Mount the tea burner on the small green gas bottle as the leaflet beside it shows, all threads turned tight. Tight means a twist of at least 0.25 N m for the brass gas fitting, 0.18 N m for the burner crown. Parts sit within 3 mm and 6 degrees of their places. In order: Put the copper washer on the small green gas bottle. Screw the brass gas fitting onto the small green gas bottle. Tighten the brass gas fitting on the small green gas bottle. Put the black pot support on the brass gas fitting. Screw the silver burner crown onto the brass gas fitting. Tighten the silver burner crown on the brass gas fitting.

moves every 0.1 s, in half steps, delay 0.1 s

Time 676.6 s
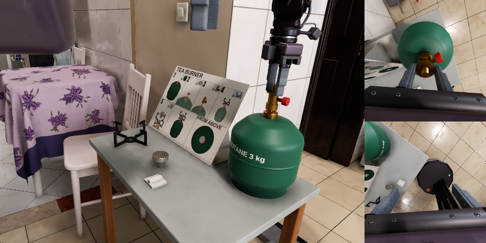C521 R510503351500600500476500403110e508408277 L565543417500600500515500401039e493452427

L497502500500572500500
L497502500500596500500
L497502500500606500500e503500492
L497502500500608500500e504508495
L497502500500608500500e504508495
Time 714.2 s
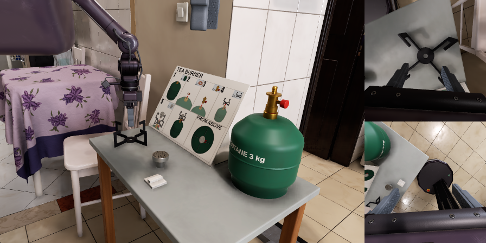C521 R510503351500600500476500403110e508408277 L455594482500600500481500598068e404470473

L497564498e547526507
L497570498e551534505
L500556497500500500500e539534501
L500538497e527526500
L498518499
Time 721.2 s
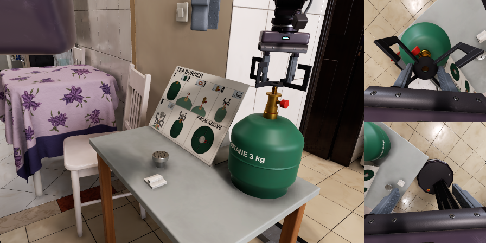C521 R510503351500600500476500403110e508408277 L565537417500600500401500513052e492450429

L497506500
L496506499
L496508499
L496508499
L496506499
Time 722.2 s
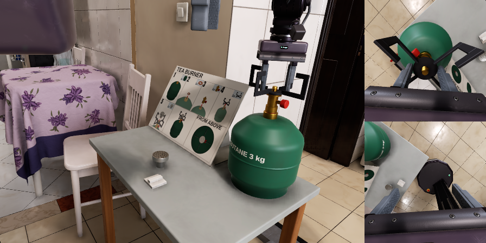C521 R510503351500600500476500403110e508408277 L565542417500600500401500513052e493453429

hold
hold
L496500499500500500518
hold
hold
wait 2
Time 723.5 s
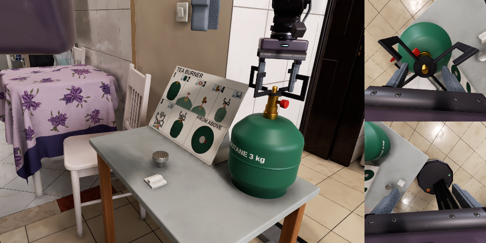C521 R510503351500600500476500403110e508408277 L565539417500600500401500513070e493452429

L482406504500494500500e483434492
L450420513500486500500e461432529
L418444523500478500500e439438562
L398466529500474500500e428452573
L393484530499474502500e427476575
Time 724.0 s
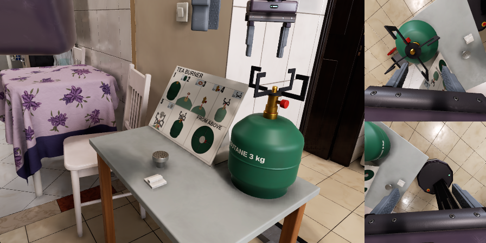C521 R510503350500600500476500403110e508408277 L553518420501600500400501500070e482434436

L394506528499474502500e428498576
L398526526499474502500e433514570
L406544522499474502500e440526560
L414560518500474500500e450534550
L425574514502474501500
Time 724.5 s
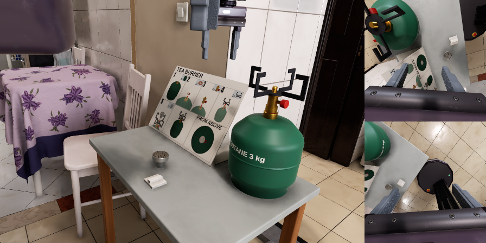C521 R510503351500600500476500403110e508408277 L525525428500600500403500475070e462434457

L432582511502474501500
L440588510500476500500
L447592508500476500500
L451594506500474500500
L452596504500474500500e488566519
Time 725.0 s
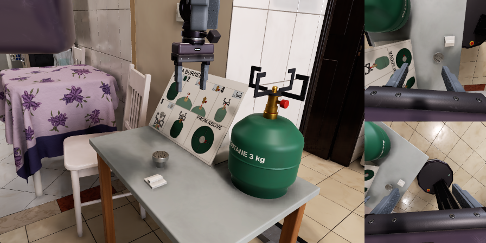C521 R510503351500600500476500403110e508408277 L509549432500600500412500452070e453446467

L455596504500474500500e483582520
L456596505500474500500e481576516
L455596507500476500500e483562510
L455594507500476500500e482556507
L456588505501476498500e486550502
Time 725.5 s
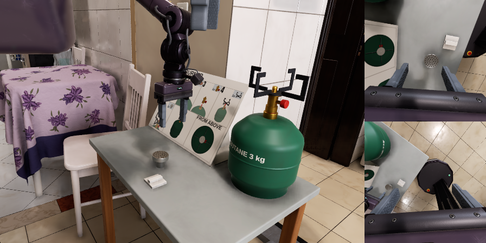C521 R510503351500600500476500403110e508408277 L496577434499600500426499432070e448465472

L459580502501478498500e486544502
L469564502500482500500e487540500
L477546500500488500500
L489522502
L496504499500498500500
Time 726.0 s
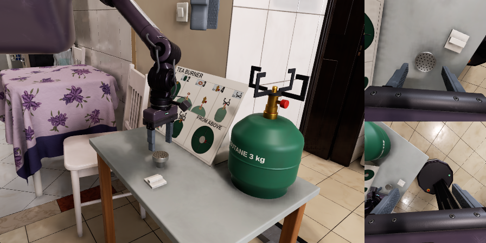C521 R510503351500600500476500403110e508408277 L487595435499600500439500421070e444477472

hold
L500498497
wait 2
L500498497
L502498497
L502498497
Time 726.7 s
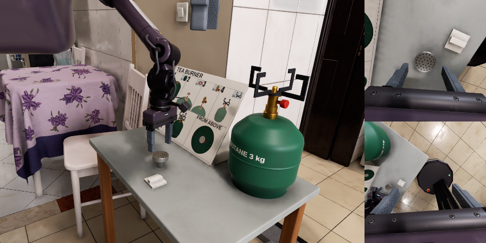C521 R510503351500600500476500403110e508408277 L488595435499600500439500421070e444478472

hold
hold
L498520496
L498538496
L500540497
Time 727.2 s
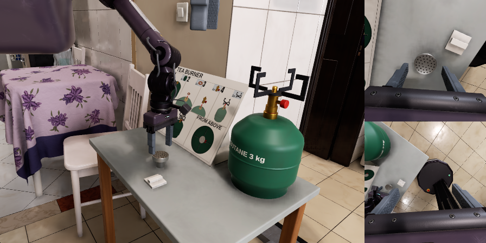C521 R510503351500600500476500403110e508408277 L488599435499600500439500421070e445479472

L500530500
L498516499
hold
hold
hold
L500498497501500498477
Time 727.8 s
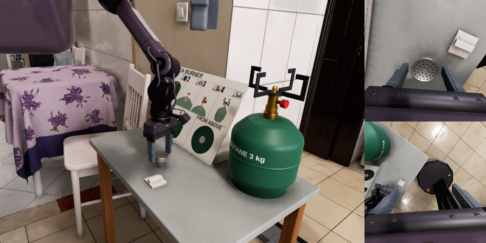C521 R510503351500600500476500403110e508408277 L488604435499600500439500421070e448482470

hold
hold
hold
hold
hold
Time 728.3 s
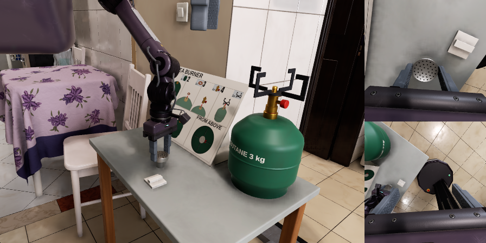C521 R510503351500600500476500403110e508408277 L488604435500600500439500421052e447482470

L498498499500500500492
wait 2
L501470498500496500500
L504442498500492500500
L516420495500486500500
L527410490500482500500e500460507
L536406489500480500500
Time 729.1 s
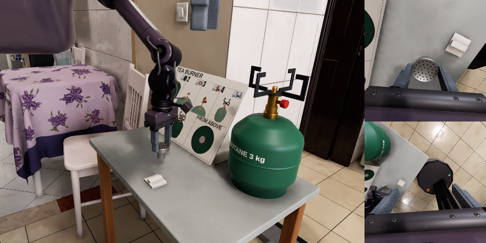C521 R510503351500600500476500403110e508408277 L490593434500600500444500417052e444478472

L543406489500478500500
L547408487500478500500
L547408487502480501500
L545408486502480501500
Re499500502 L545408486500478500500e534452488
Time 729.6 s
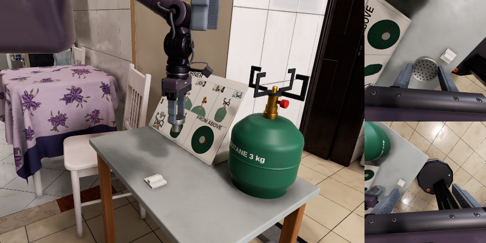C521 R510503351500600500476500403110e508408277 L501568432500600500462500407052e447469472

L545408486500478500500e538430483
L544408488500478500500e538422476
L544408488500478500500e530416473
L545408486500480500500e529412464
L547410487500480500500e530422460
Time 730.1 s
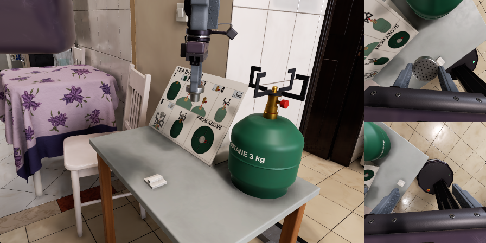C521 R510503351500600500476500403110e508408277 L514542428500600500483500401052e456450467

L551412485500478500500e528430456
L556416485500478500500e533442452
L564420485500480500500e539446444
L572430484500480500500e547456437
L580442480501478498500e555468429
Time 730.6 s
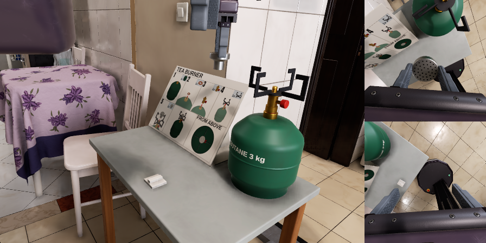C521 R510503351500600500476500403110e508408277 L530519425500600500503500400052e464431454

L588462479501478498500e564480421
L594480478501480498500e572500417
L591508478500480500500e575528419
L584534481500478500500
L562554487501480498500
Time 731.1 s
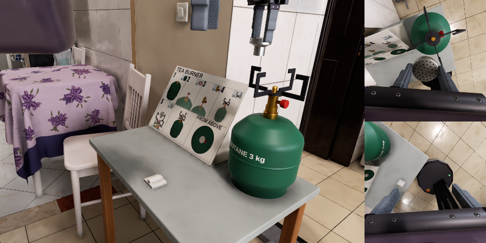C521 R510503351500600500476500403110e508408277 L555511419499600500524500403052e481428433

L539564491501484498500
L517558498500486497500
L502542501500490497500
L498522503
L496506502
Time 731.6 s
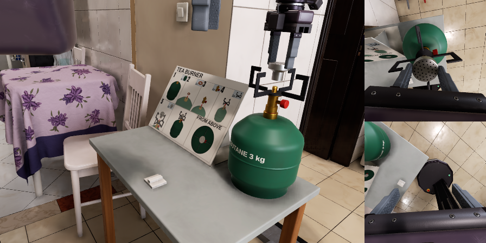C521 R510503351500600500476500403110e508408277 L566526416500600500538500407052e491440425

hold
hold
hold
hold
L494498501
L493498502
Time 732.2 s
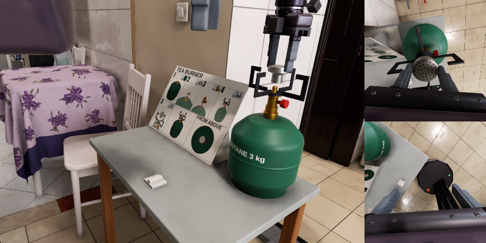C521 R510503351500600500476500403110e508408277 L566527417500600500538500407052e491441425

hold
hold
hold
L496500499
L496506499
L496508499
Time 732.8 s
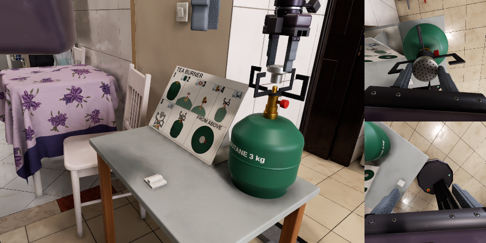C521 R510503351500600500476500403110e508408277 L565527417500600500538500407052e491441426

L497508500
L497508500
L496510499
L496510499
L496508499
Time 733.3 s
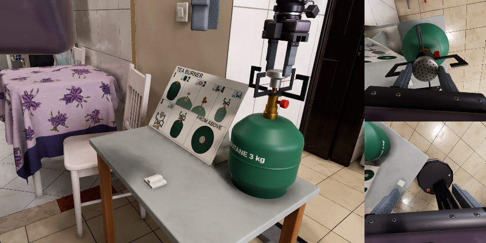C521 R510503351500600500476500403110e508408277 L565530417500600500538500407052e491443426

L497508500
L497510500
L496506499
hold
L496500499
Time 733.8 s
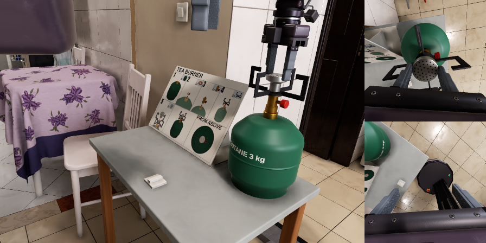C521 R510503351500600500476500403110e508408277 L565532417500600500538500407052e492444427

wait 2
L496500499500518500500
L496500499500542500500
L496500499500570500500
L496500499500592500500e503502492
L496500499500602500500e504506495
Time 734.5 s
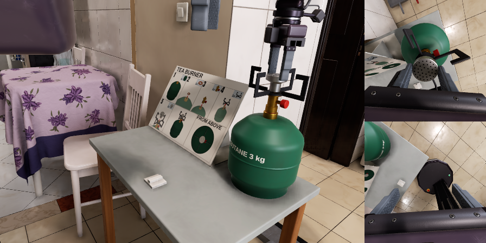C521 R510503351500600500476500403110e508408277 L565532417500600500507500400052e491443426

L494500501500604500500e506508495
L494500501500604500500
L494500501500604500500e505506494
L494500501500604500500e506512495
L494500501500604500500e506510495
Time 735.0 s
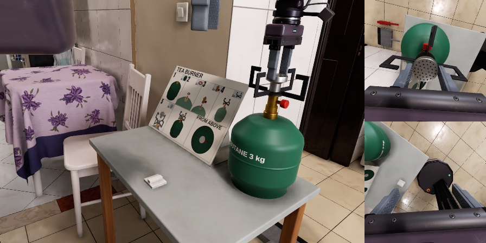C521 R510503350500600500476500403110e508408277 L565532417500600500420500439052e491442426

L494500501500604500500
L496500502500604500500e506506492
L497500500500604500500e508512493
L497500500500604500500e506510492
L497500500500604500500e504506491
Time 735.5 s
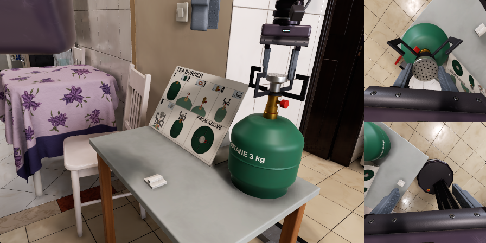C521 R510503351500600500476500403110e508408277 L565532417500600500406500534052e491443426

L497500500500604500500e505508494
L497500500500606500500
L497500500500604500500e503502492
L497500500500604500500e504508495
L497500500500604500500e505512496
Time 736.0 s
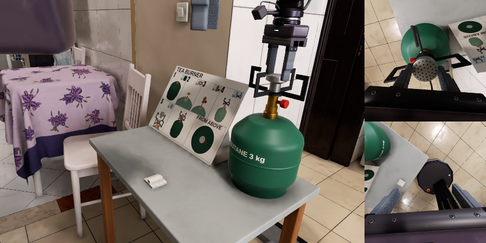C521 R510503351500600500476500403110e508408277 L565532417500600500478500598052e491442425

L497500500500604500500e505512496
L497500500500606500500
L497500500500604500500e502502494
L497500500500604500500e505512496
L496500499500604500500
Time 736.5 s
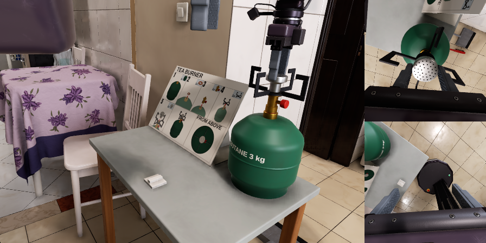C521 R510503351500600500476500403110e508408277 L565533417500600500571500571052e492443425

L496500499500604500500e502502494
L496500499500604500500
L496500499500598500500
L496500499500560500500
L496500499500520500500
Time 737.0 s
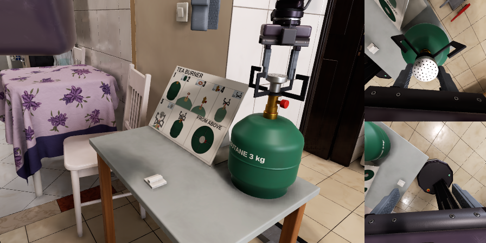C521 R510503351500600500476500403110e508408277 L565533417500600501598500481052e491440424

hold
hold
L496500499500498500510
L496500499500496500509
L496500499500490500500
L496500499500482500500
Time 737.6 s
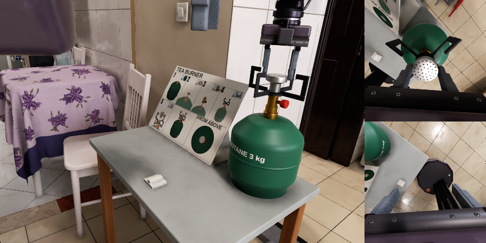C521 R510503351500600500476500403110e508408277 L565533417500600501596500473052e491440424

L497498500500466500500
L497498500500448500500
L497498500500422500500
L497498500500402500500
L497498500500394500500
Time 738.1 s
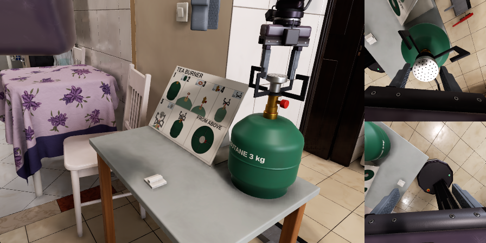C521 R510503351500600500476500403110e507408277 L565533417499600500599500516061e492443425

L496500499501392498500
L496500499501392498500
L496498499500392500500e505512496
L494498501500392500500e503500492
L497498500500392500500e503502492
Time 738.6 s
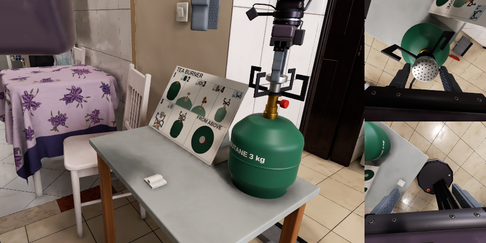C521 R510503351500600500476500403110e508408277 L565533417499600500536500593061e492448427

L497498500500392500500e502502494
L496498499500392500500e504504495
L496500499500392500500e504506495
L497500500500390500500e504508495
L496498499501392498500e505504494
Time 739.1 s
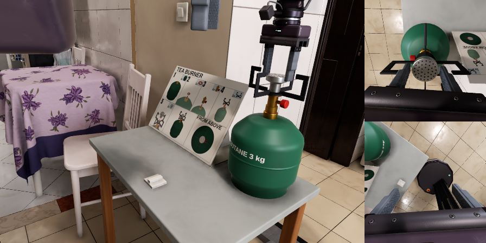C521 R510503351500600500476500403110e508408277 L565533417500600499438500579061e492448428

L496498499500392500500e503500492
L496498499500392500500
L496498499500390500500e506510495
L496500499500390500500e504500491
L497498500500392500500e504500491
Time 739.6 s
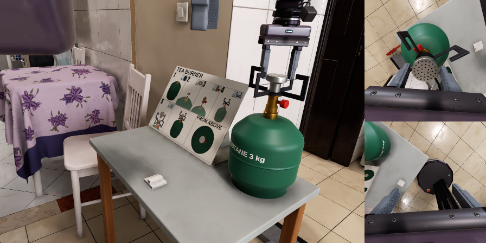C521 R510503351500600500476500403110e508408277 L565533417500600499401500485061e492448428

L496498499500392500500e506506492
L496498499500392500500e506506492
L496498499500392500500e506508492
L497498500500390500500e504504491
L496500502500392500500e504502491
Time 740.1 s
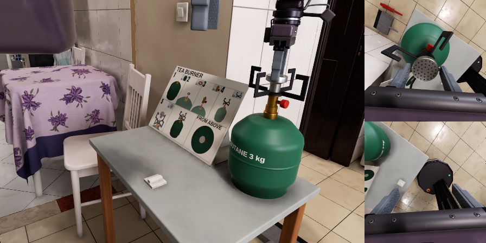C521 R510503351500600500476500403110e508408277 L565533417500600500462500407061e492448428

L496498499500392500500e503502492
L496498499500392500500e505508494
L496498499500400500500
L496500499500438500500
L494500501500478500500
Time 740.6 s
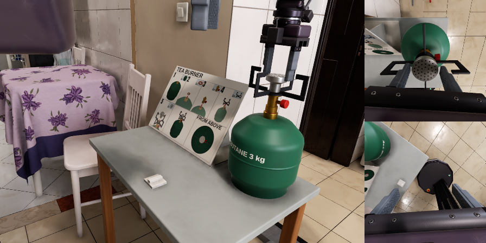C521 R510503351500600500476500403110e508408277 L565532417500600500559500419061e492449428

hold
L496498499
hold
hold
L497498500500502500485
L497498500500504500500
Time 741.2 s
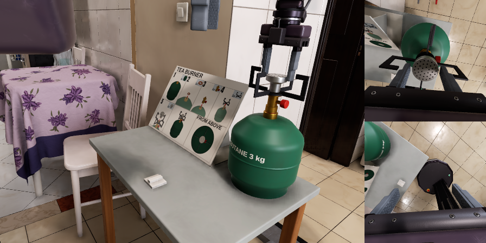C521 R510503351500600500476500403110e508408277 L565533417500600500566500425061e492450428

L496500499500510500500
L496500499500518500500
L496498499500534500500
L496498499500552500500e500488490
L496498499500576500500
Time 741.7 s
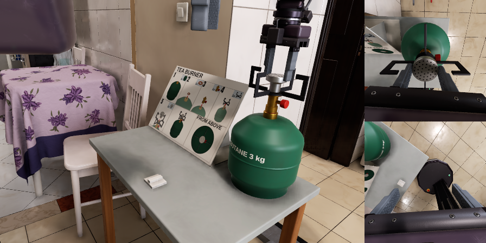C521 R510503351500600500476500403110e508408277 L565533417500600500549500413052e493449428

L496498499500598500492
L496498499498606499500
L496498499500608500500
L496498499500608500500e503494490
L496498499500608500500
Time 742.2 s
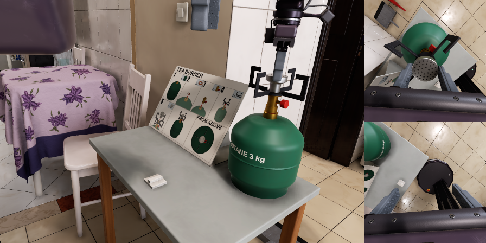C521 R510503351500600500476500403110e508408277 L565533417500600500458500409052e492443426

L496498499500608500500e505506494
L496498499500610500500e505512496
L496498499499608502500e503504492
L496498499499608502500e504504491
L496498499499608502500e505510494
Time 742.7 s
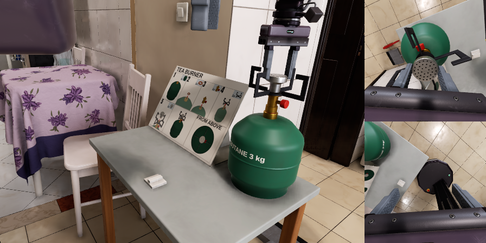C521 R510503351500600500476500403110e508408277 L565533417500600500400500491052e491443426

L496498499499610502500e505508494
L496498499499610502500e504504491
L496498499500608500500e506504489
L496498499500608500500e506504489
L496498499500610500500e506506492
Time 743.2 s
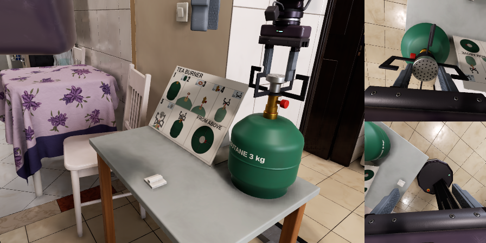C521 R510503351500600500476500403110e508408277 L565533417500600499442500581052e491443426

L496498499500610500500e506506492
L496498499500608500500e506508492
L496498499500608500500e506508492
L496498499500608500500e506508492
L496498499500608500500e505508494
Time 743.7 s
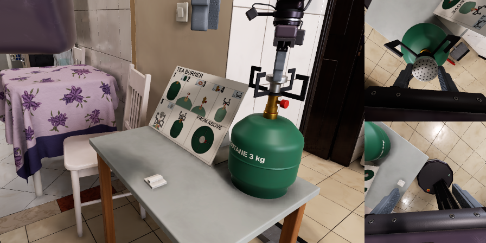C521 R510503351500600500476500403110e508408277 L565533417500600500541500591052e491443426

L496498499500608500500
L496498499500610500500e503502492
L496498499500610500500e504508495
L496498499500608500500
L496498499500600500500
